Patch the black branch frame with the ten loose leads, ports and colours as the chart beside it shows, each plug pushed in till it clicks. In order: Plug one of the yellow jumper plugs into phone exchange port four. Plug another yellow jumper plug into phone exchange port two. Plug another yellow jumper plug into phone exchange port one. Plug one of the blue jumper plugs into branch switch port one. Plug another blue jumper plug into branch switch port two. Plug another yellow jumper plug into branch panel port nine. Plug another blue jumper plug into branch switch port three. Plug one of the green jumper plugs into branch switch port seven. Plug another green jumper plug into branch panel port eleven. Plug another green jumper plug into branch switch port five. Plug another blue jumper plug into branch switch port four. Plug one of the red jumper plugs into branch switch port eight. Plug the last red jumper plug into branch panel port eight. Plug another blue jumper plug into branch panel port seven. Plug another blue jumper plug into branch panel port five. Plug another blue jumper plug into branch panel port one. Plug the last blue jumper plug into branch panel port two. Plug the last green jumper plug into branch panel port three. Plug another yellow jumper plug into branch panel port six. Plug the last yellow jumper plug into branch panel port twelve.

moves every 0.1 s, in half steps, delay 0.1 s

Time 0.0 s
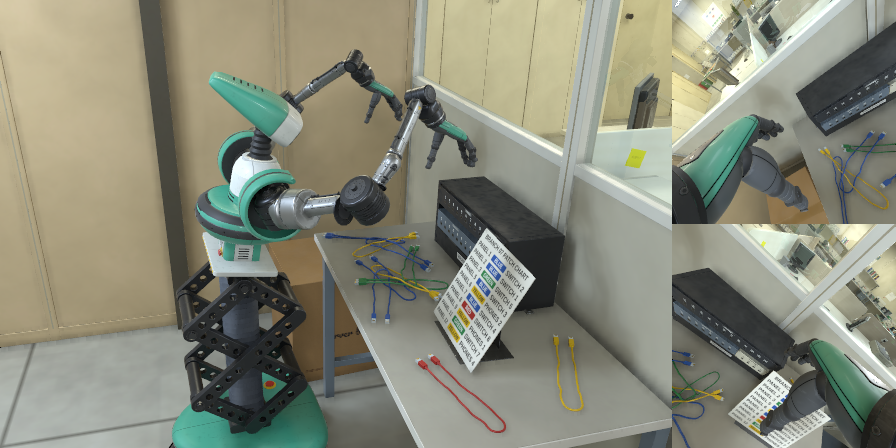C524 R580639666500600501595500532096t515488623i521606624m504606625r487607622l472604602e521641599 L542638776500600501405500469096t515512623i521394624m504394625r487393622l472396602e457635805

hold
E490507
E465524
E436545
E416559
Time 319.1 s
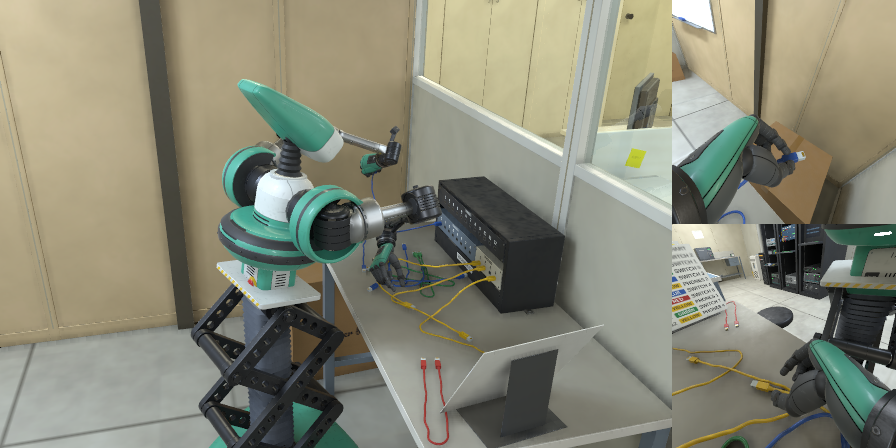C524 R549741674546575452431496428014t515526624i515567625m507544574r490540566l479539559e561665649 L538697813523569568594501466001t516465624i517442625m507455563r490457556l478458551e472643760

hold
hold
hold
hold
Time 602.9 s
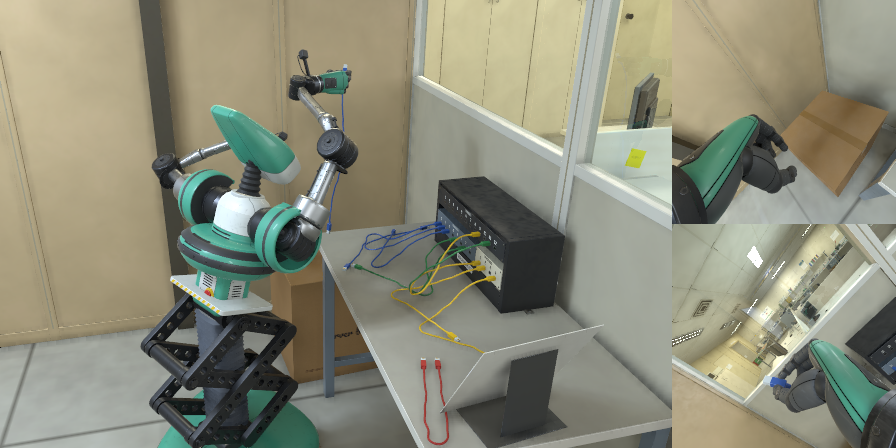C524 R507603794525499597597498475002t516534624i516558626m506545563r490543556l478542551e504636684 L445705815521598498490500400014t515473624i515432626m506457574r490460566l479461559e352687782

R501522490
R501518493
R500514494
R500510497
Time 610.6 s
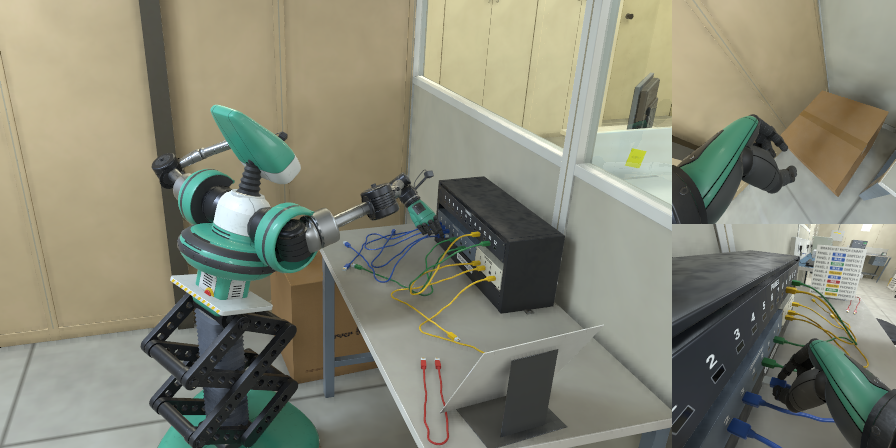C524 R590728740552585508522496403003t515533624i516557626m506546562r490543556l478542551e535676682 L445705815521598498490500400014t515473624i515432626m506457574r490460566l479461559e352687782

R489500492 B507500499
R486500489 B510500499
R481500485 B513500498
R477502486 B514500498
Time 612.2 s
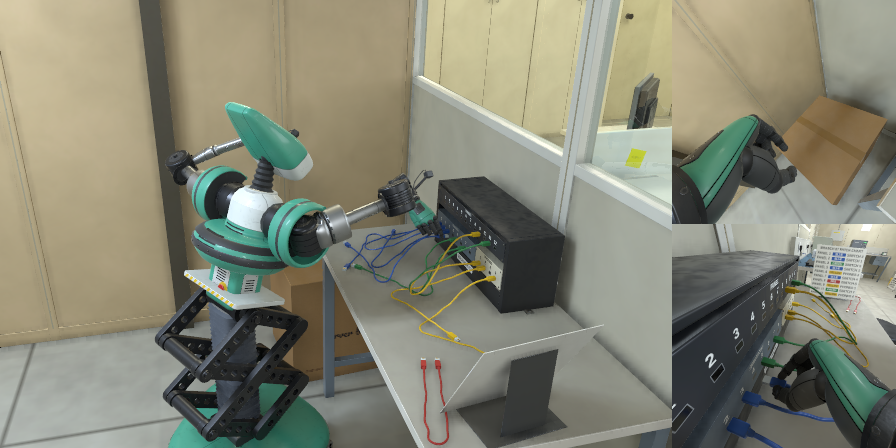C524 R590728740553585508522496403003t516534624i516558626m506546562r490543556l478542551e547672681 L455705823521598497489500401014t515473624i515432626m506457574r490460566l479461559e362687791

hold
hold
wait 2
R507498501501500501500
R513496501
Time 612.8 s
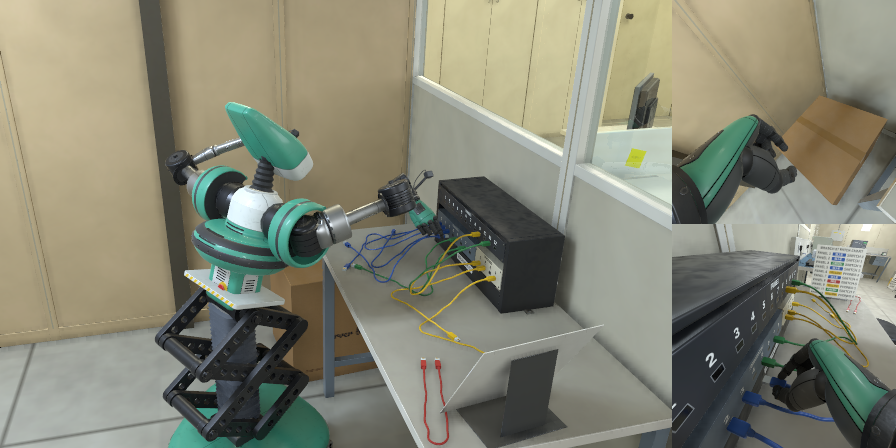C524 R590728740553585508522496403003t516534624i516558626m506546562r490543556l478542551e547672681 L455705823521598497489500401014t515473624i515432626m506457574r490460566l479461559e362687791

R514498503500502503500
R514500503
R511500503500500500500
R510498501
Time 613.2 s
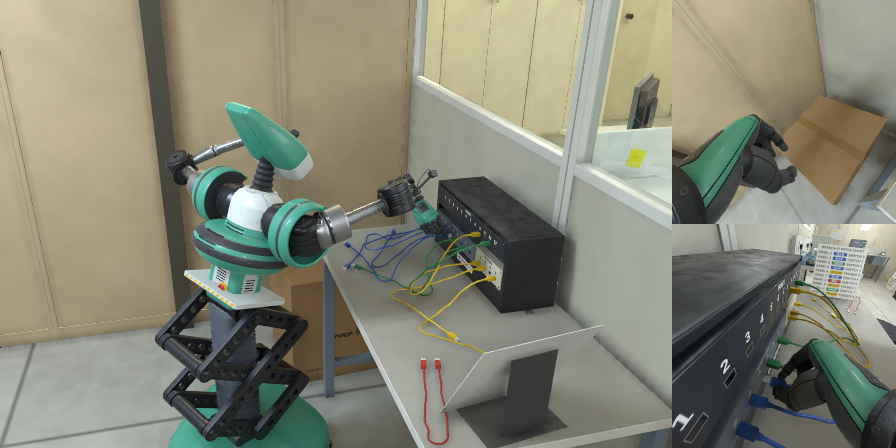C524 R593728741551585508521496402003t516534624i516558626m506546562r490543556l478542551e547673682 L455705823521598497489500401014t515473624i515432626m506457574r490460566l479461559e362687791

R507498501
R509500503
R509500503
R509500503
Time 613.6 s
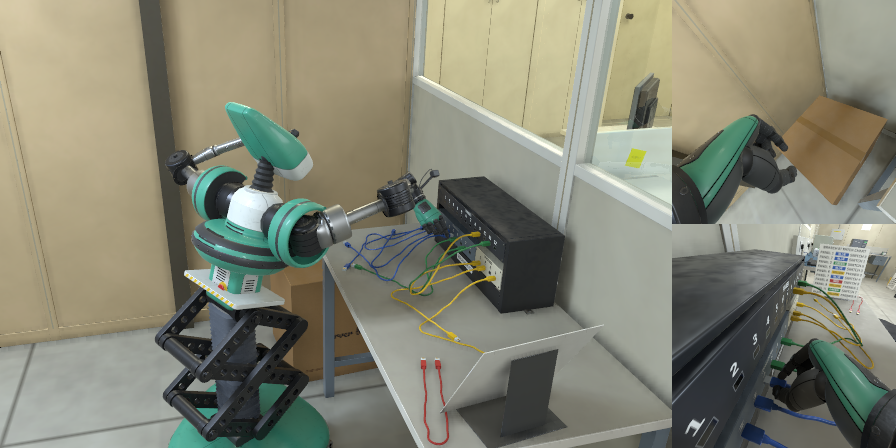C524 R595728742552585508522496402003t516534624i516558626m506546562r490543556l478542551e547673682 L455705823521598498489500401014t515473624i515432626m506457574r490460566l479461559e362687791

R507498501t502513496i502488496
R506500500t503515495i503485495
Rt503517494i503483494
Rt503519493i503480492
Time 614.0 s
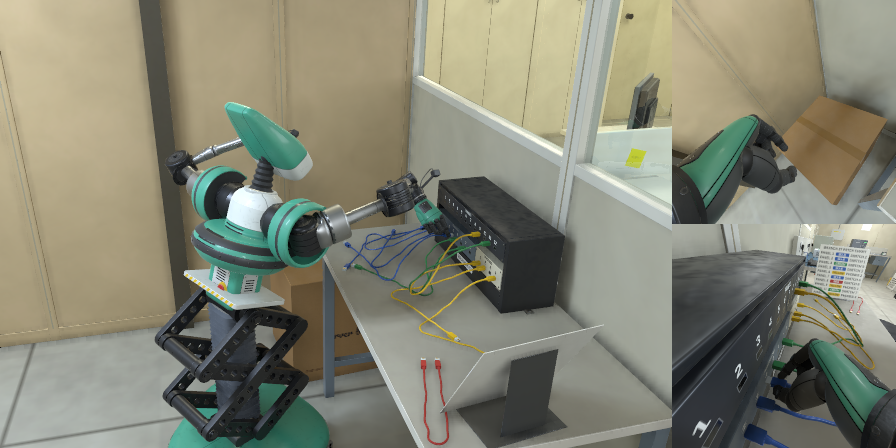C524 R596728742552585508522496402002t515535624i517558626m506546562r490543556l478542551e547673683 L455705823521598498489500401014t515473624i515432626m506457574r490460566l479461559e362687791

Rt504521492i504476490
R509502503503502500500t505529486i506469484m500499501
R516502507506508500500t506530486
R520504508507510501500t506531486i507468484
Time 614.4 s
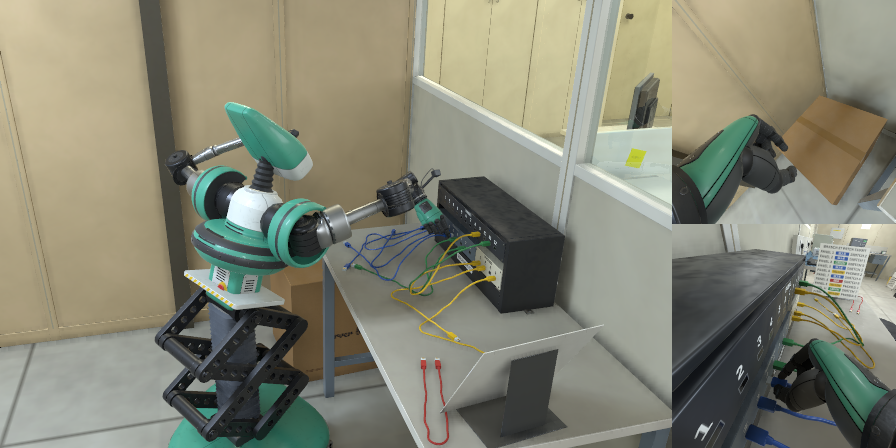C524 R596728742552585508520497402001t515536624i516558626m506545563r490543556l478542551e547674683 L455705823521598498489500401014t515473624i515432626m506457574r490460566l479461559e362687791

R521504510507510501500t506530486
R527504509507510498500
R530506512507510498500
R528506511506506500500t508527487i507465482
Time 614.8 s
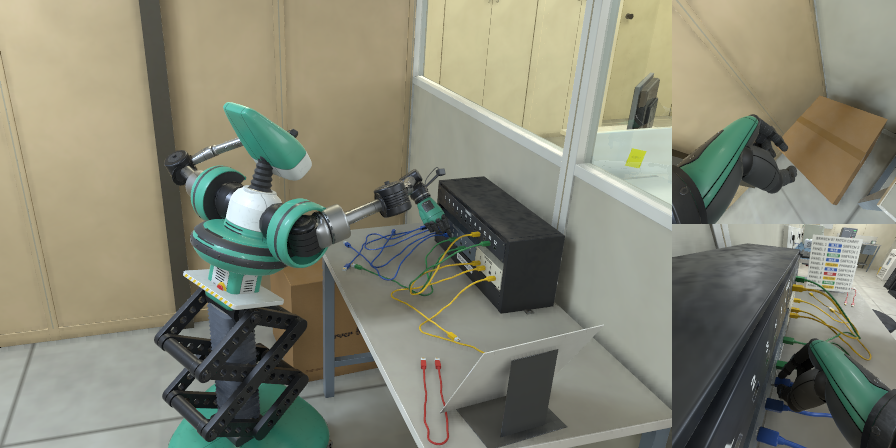C524 R598728743551585508513501401000t509539622i515560627m506545563r490543556l478542551e546675686 L454705822521598498489500401014t515473624i515432626m506457574r490460566l479461559e361687791

R526506508506504500500
R523508508
hold
hold
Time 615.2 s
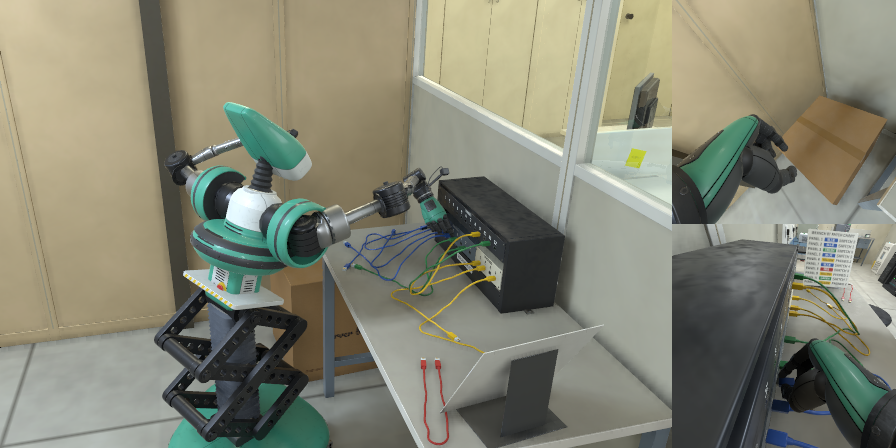C524 R600728743551586508509504400000t504541620i515561627m506545563r490543556l478542551e545676688 L454704822521598498489500401014t515473624i515432626m506457574r490460566l479461559e362687791

R514512503
R513514498
R517516497501500499500
R521518498503502500500
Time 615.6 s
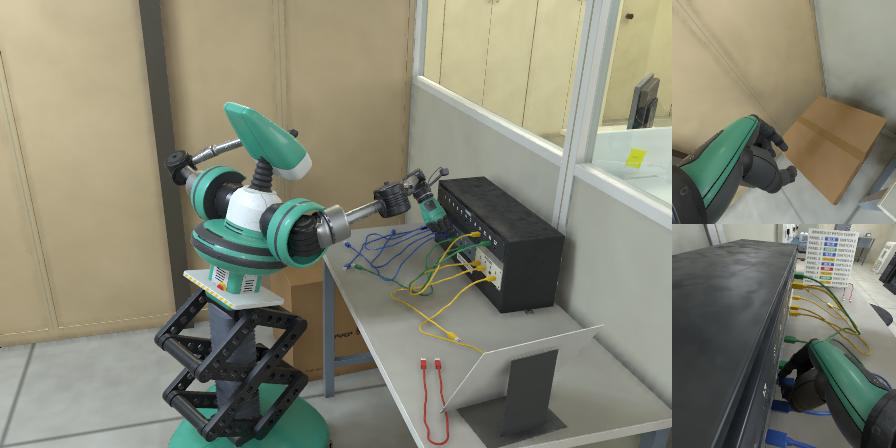C524 R600728743551585508509504400000t505541621i516560627m506545563r490543556l478542551e545676687 L454705823521598498489500401014t515473624i515432626m506457574r490460566l479461559e362687791

R524516501503504500500
R525516502
R525516502501502499500
R524516501501500499500
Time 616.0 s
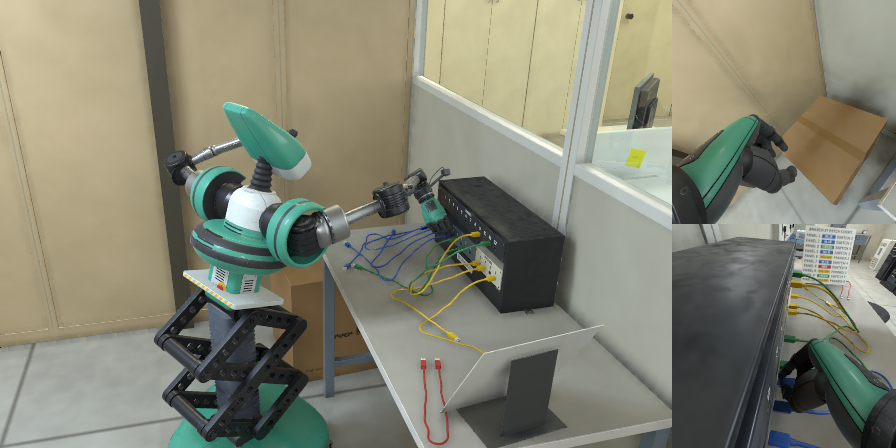C524 R600728743551586507506505400000t504540620i516560626m506545563r490543556l478542551e545677688 L454705823521598498489500401014t515473624i515432626m506457574r490460566l479461559e361687791

hold
hold
R513516498t507513496i503481493
R503516494t500501500i500500501
R501514496t500499500i500501500
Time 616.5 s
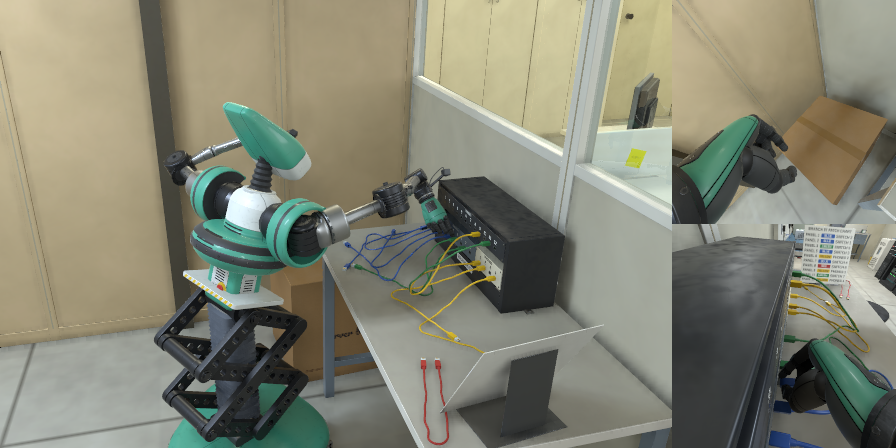C524 R600728743552585508506505400000t504540621i515560626m506545563r490543556l478542551e545677688 L454705823521598498489500401014t515473624i515432626m506457574r490460566l479461559e361687791

Rt500499500i500502500
Ri500502499
Rt501499499i500503499
Rt505493501i499507499m500500502r500498504l500499503
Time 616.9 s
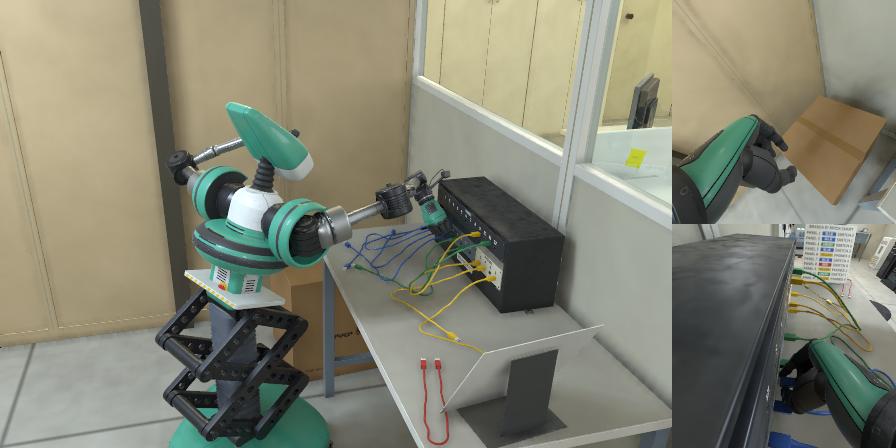C524 R600730743552585508506505400001t503537621i516561626m506545563r490543556l478542551e546677687 L455705823521598497489500401014t515473624i515432626m506457574r490460566l479461559e362687791

Rt510490502m500499507
Rt513488504i499508500m500500505r500498507l501498506
R499502496501498499500t512488504i499509501m500500503r500500504
R493504496500494497500t510489503m500499504r500500504l500500503
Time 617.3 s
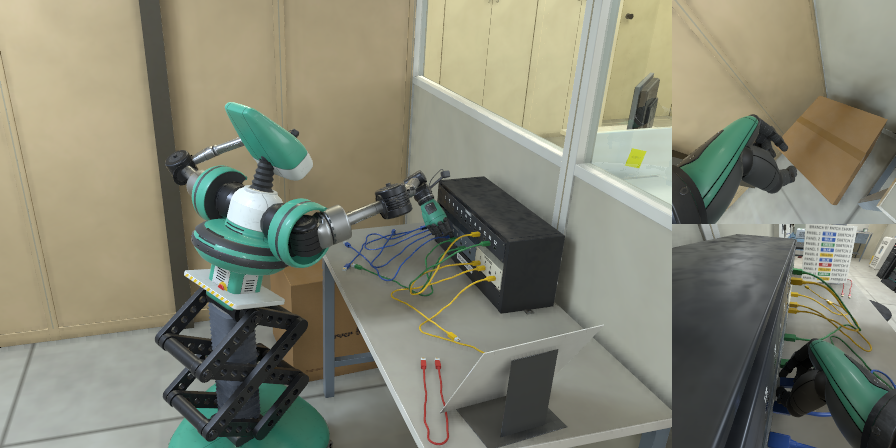C524 R600730743552585508507505400005t511533622i516561624m506544568r490541560l478540554e546677687 L455705823521598498489500401014t515473624i515432626m506457574r490460566l479461559e362687791

R487504496500490492500t510488503i498509502r500500502l500500502
R480504495498486487500i498509501m500499504r500500502
R476504493497484486500t505490502i498508501r500500502
R473504493497482486500t500492501i498508501m500501502l501500501
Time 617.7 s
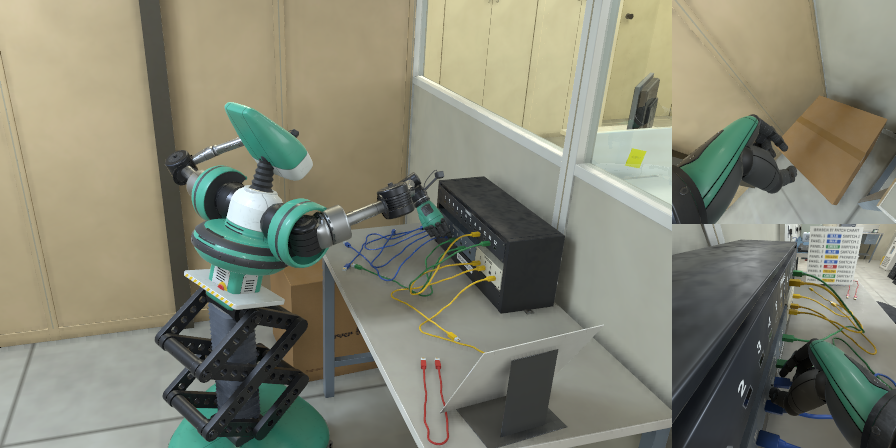C524 R598730742556582511514504401011t521527625i516564625m506543572r490541564l478539558e547675682 L455705823521598497489500401014t515473624i515432626m506457574r490460566l479461559e362687791

R474504495498484487500t498493501r500499501
R480502498500488492500t496494501
R487500499499492496500t495495501i499502501
Rt493496500i500495500
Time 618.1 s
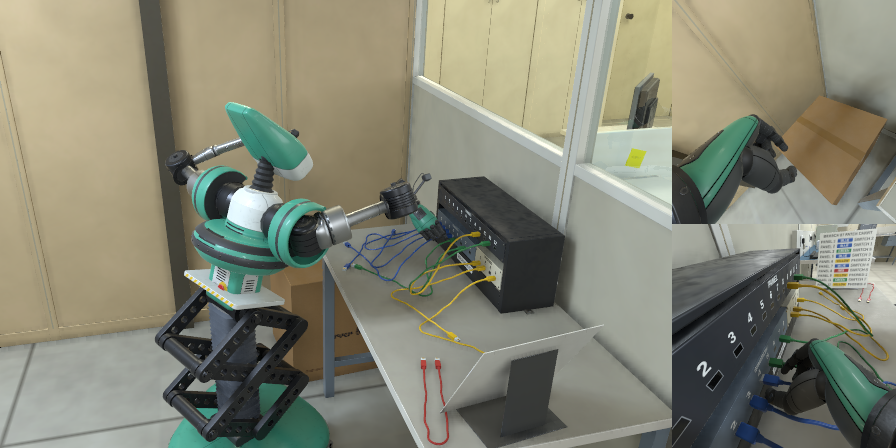C524 R593730741562577516524501403018t524524625i514571626m506543574r490540566l479539559e549673678 L455705823521598497489500401014t515473624i515432626m506457574r490460566l479461559e362687791

Rt492497500i501494500
Rt493499499i501495499
Rt497507499i501492499
Rt500508499
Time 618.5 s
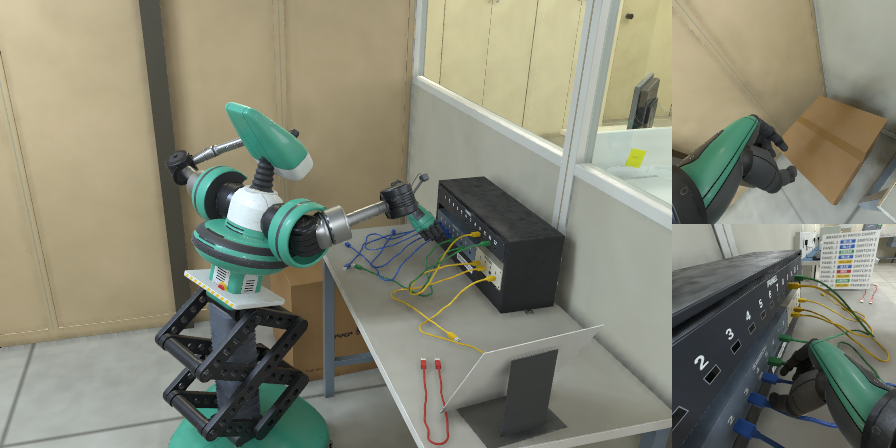C524 R592730741562577517526500403018t515522625i515566626m506543574r490540566l479539559e549673677 L455705823521598497489500401014t515473624i515432626m506457574r490460566l479461559e362687791

hold
Rt501505500i501496500
Rt500504500i500496500
Rt500504500i500496500
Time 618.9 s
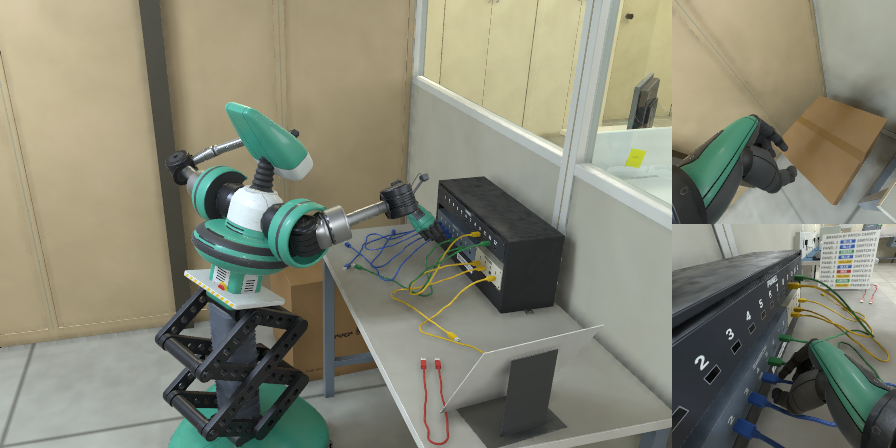C524 R592730741562577517526500403006t515530624i516560625m506543574r490540566l479539559e549673678 L455705823521598497489500401014t515473624i515432626m506457574r490460566l479461559e362687791

Rt500504500i500495500
Rt500505500i501495500
Rt500505500i501494500
Rt500505500i501494499
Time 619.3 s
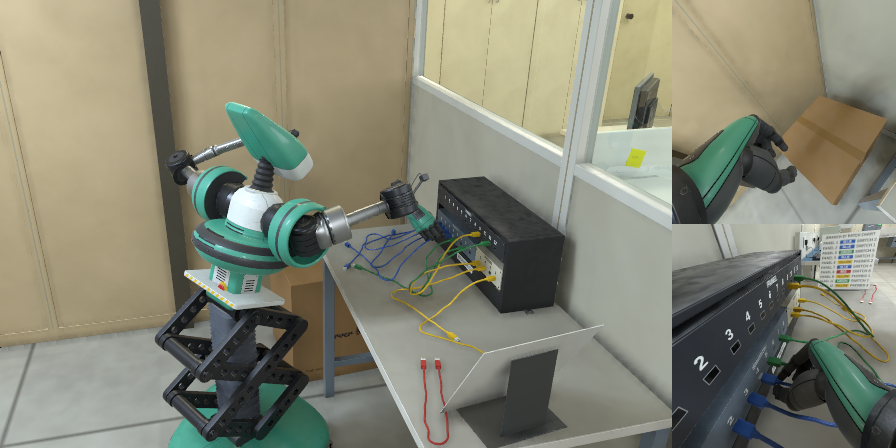C524 R592730741562577517526500403000t515535624i516556626m506543574r490540566l479539559e549673677 L455705823521598498489500401014t515473624i515432626m506457574r490460566l479461559e362687791

Rt500505500i501493498
Rt500506500i501493498
Rt500507500
Rt500502499
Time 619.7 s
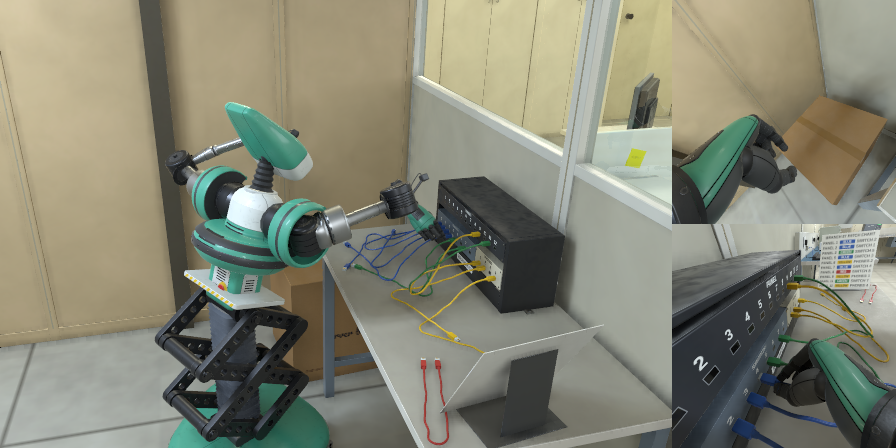C524 R592730741562577517526500403000t515538625i516555626m506543574r490540566l479539559e549673677 L455705823521598497489500401014t515473624i515432626m506457574r490460566l479461559e362687791

Rt501513495i502486495m500500499
Rt503528487i505471487m500500497r500500497l500500498
Rt506541478i509460476
Rt506542476i509459474m500500497r500500497l500500497
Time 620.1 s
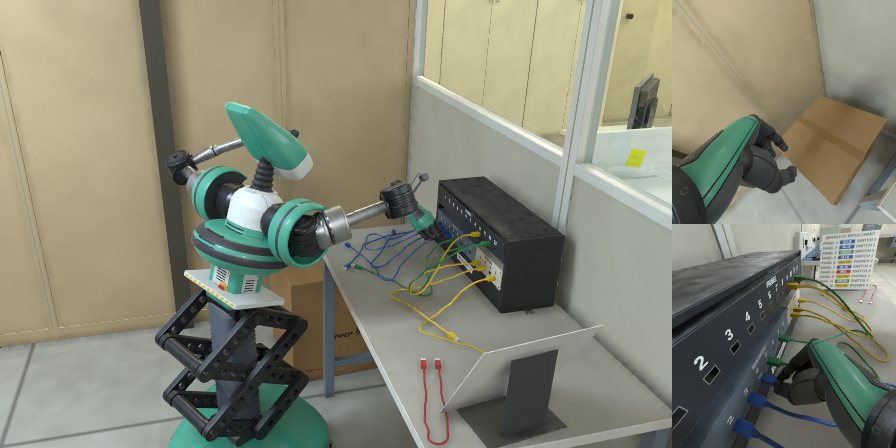C524 R592730741562577517526500403000t515539625i516553626m506544573r490540565l479539559e549673677 L455705823521598497489500401014t515473624i515432626m506457574r490460566l479461559e362687791

Rm500500497r500500497
Rm500500497r500500497l501501498
Rm500500497r500500497l501501498
Rm500500497r500500497l500501498
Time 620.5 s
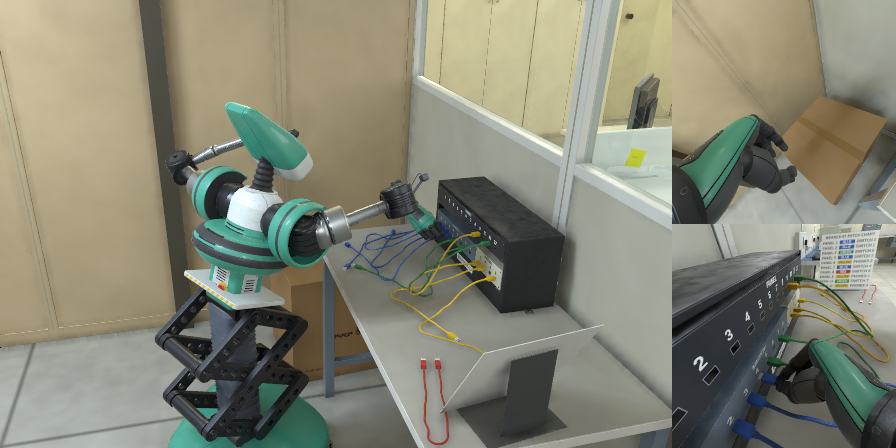C524 R592730741562577517526500403000t514543624i517552626m506544569r490540561l479540555e549673677 L455705823521598498489500401014t515473624i515432626m506457574r490460566l479461559e362687791

Rm500500497
R503504503t506533481i508465479m500500499l500500499
R503506506t503515493i503483492m500500503r500500502l500500502
R503506506500500497500t501495499i499505499m500500506r500500506
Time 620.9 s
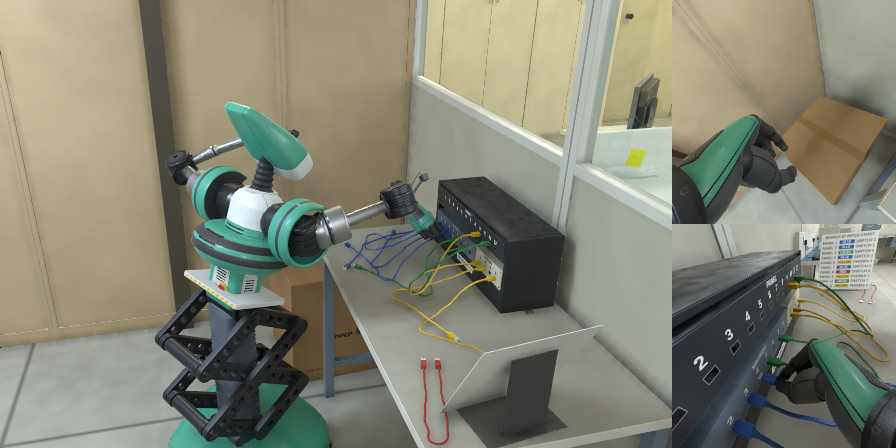C524 R592730741562577516525500403000t514543624i516552626m506544566r490540559l479541553e549673678 L455705823521598498489500401014t515473624i515432626m506457574r490460566l479461559e362687791

R503506506t501488500i499511500m500500506l500499506
Rt500486501i498511500m500500505
Rt500488501i499510500m500500502r500500502l501499503
Rt500498501m500500502r500500502
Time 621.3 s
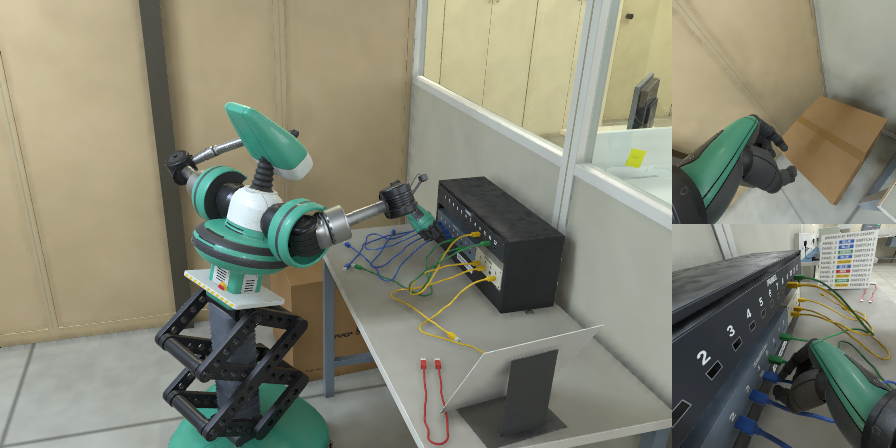C524 R592730742563576516525500403004t515532624i516558624m506544573r490540565l478540559e548673679 L455705823521598497489500401014t515473624i515432626m506457574r490460566l479461559e362687791

Rt500505500i499505501
Ri499504501
Rt500506500
Rt500504500
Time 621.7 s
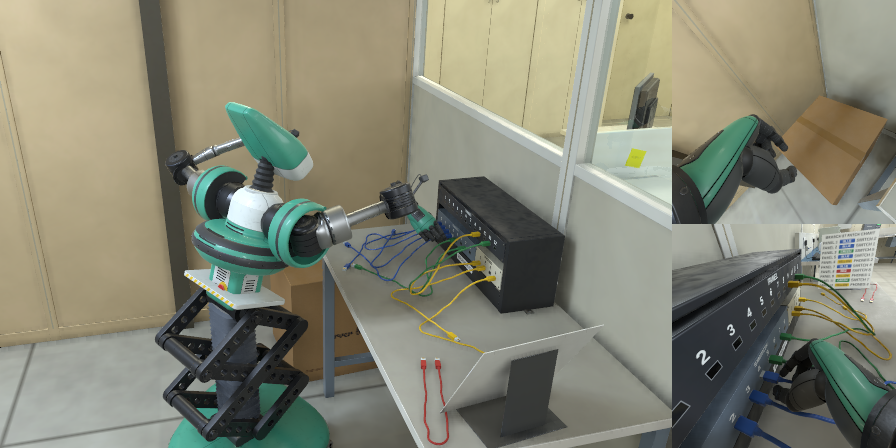C524 R593731742563576516525500403005t515535624i515565625m506544575r490540566l479539560e549673679 L455705823521598497489500401014t515473624i515432626m506457574r490460566l479461559e362687791

Rt500504500
Rt500504500
Rt500504500
Rt500500499i500498500
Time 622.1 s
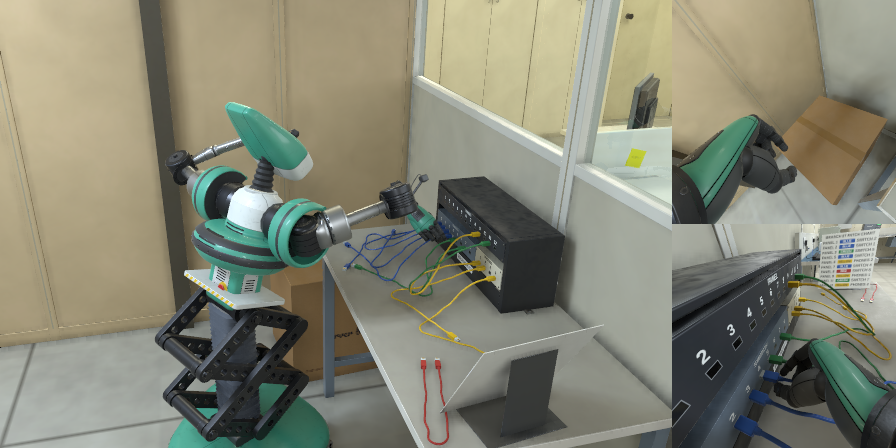C524 R593731742563576516525500403001t515539624i515566625m506544575r490540566l479539560e549673679 L455705823521598497489500401014t515473624i515432626m506457574r490460566l479461559e362687791

Rt501510496i502488497m500500498r500501498l500500499
Rt503522489i505475490m500500497r500500497l500500497
Rt504530484i506469485m500500497
Rt503521490i503478490m500500497r500500497l501500497
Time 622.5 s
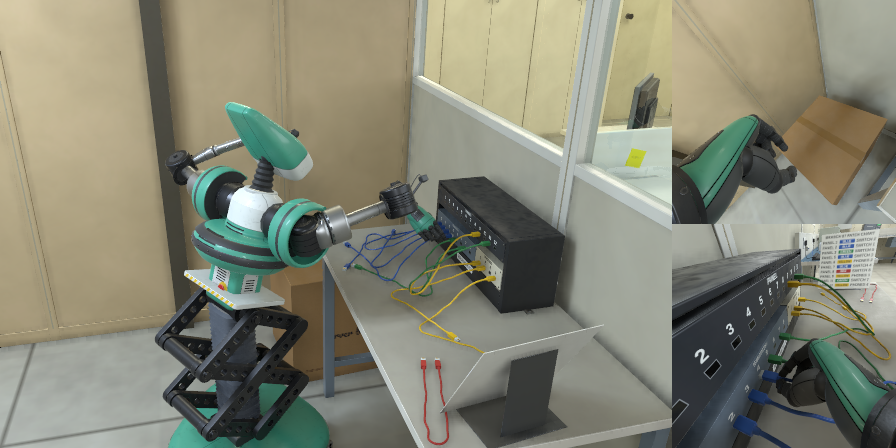C524 R592731741563576516525500403000t516546621i518557623m506544572r490540564l479539558e549673679 L455705823521598497489500401014t515473624i515432626m506457574r490460566l479461559e362687791

Rt502518491m500500497r500500497
Rt502518491i502481491m500500497l500500498
Rt500519490i499479490m500500497r500500497l500500498
Rt500520489i500478489m500500497l500500498
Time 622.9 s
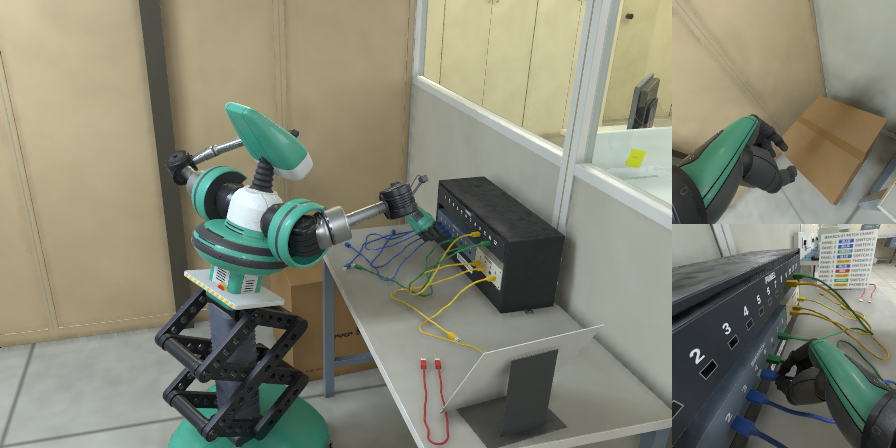C524 R592731741562576516525500403000t517548621i518557623m506544569r491540561l479539555e549674679 L455705823521598498489500401014t515473624i515432626m506457574r490460566l479461559e362687791

R501500501500498500500t503521488i504476488m500500497l500501498
Rt503520489i504477489r499501499
R501502499t502509496i502486495m500500502r499500501l500500501
R501504499t500492502i500498501m500498504r500500502l500500503
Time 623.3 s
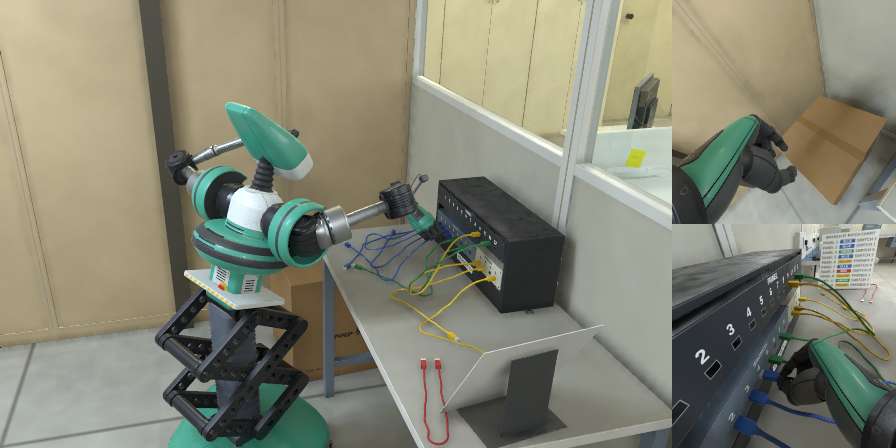C524 R593731742562577516526500403000t515548621i516557623m507544566r490540559l479540553e549673679 L455705823521598498489500401014t515473624i515432626m506457574r490460566l479461559e362687791

Rt500484503i499505502m500500507r500500506l500499503
Rt500483503i499506502
Rt500499502m500501505r500500505l500499504
Rt500503501r500500502
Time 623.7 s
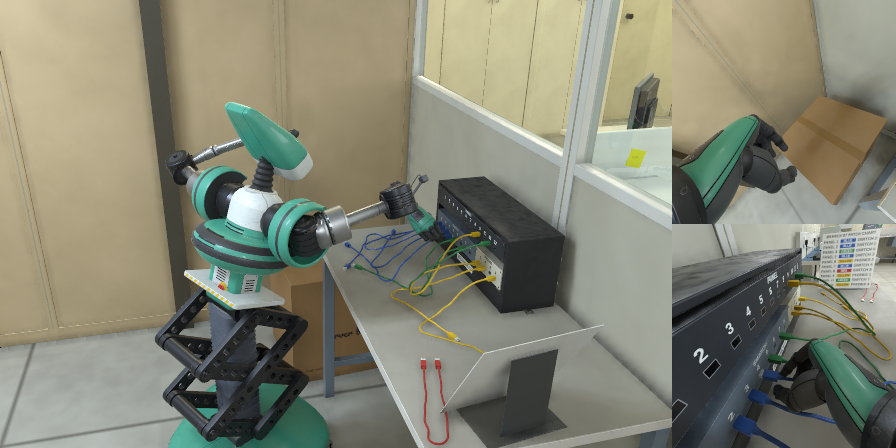C524 R593731742562576517526500403004t515533624i516559625m507543572r490540564l478539556e549674678 L455705823521598497489500401014t515473624i515432626m506457574r490460566l479461559e362687791

Rt500506500
Rt500506500
Rt500506500
Rt500505500
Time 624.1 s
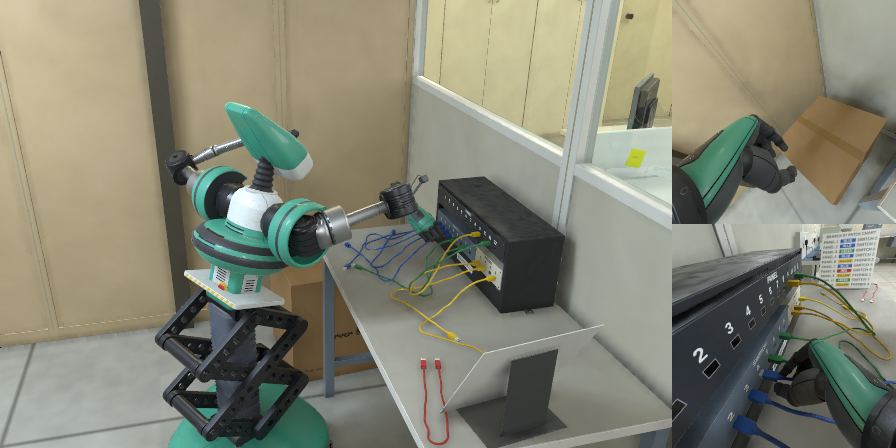C524 R592731741562576517526500403000t515540625i516560625m507543575r490540566l478539559e549674678 L455705823521598497489500401014t515473624i515432626m506457574r490460566l479461559e362687791

Rt500505498i500497499
Rt501508497i501493498m500500498r500500499l501500499
Rm500500497r500501498
Rl501501498
Rt502507497i501494498m500500498r500500498
Rt502508497i501493498r500500498
Rt502509497i501492498m500500498l500500499
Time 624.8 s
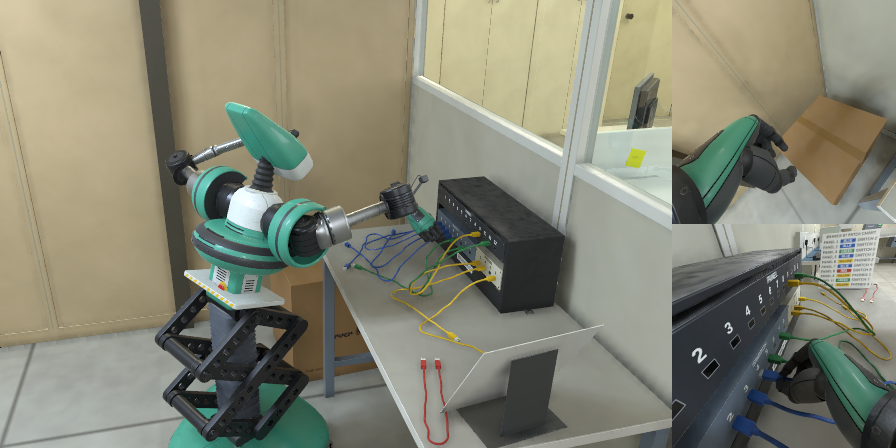C524 R592731741562576517526500403000t514545623i516559624m507544572r490541564l479540557e549674678 L455705823521598497489500401014t515473624i515432626m506457574r490460566l479461559e362687791

Rt502509496i502491497l500500499
R506500503t502510496i502490497r500500499l500500499
R510500504t502511495i502490496m500500499l500500499
R516498504t502512495i502489496r500501498
R520498505t503513495i502488496m500500499l500500499
R524500507t503513495i502487495m500500499
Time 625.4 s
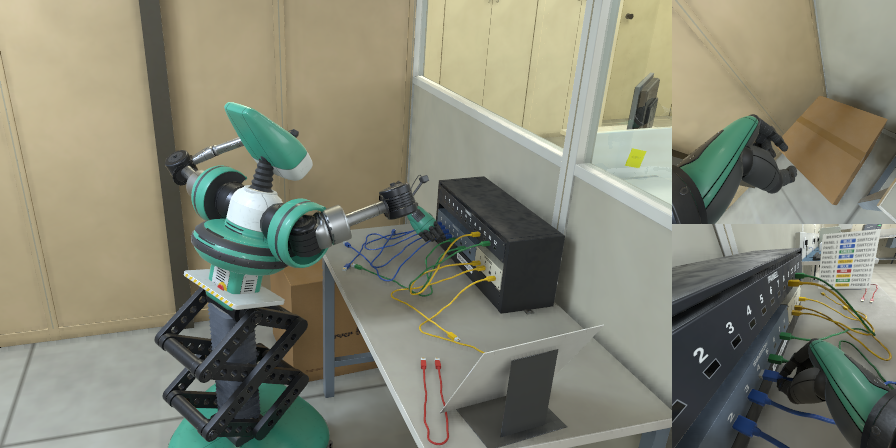C524 R593731741562577516526500403000t514547622i516557624m507544570r490541561l479540556e548674679 L454705823521598498489500401014t515473624i515432626m506457574r490460566l479461559e361687791

R526500508t503514494i502486494m500500498
R527500507t504514494i503484494
R527500507501498499500t504515493r500500499l500501499
Rt504516493i503483494
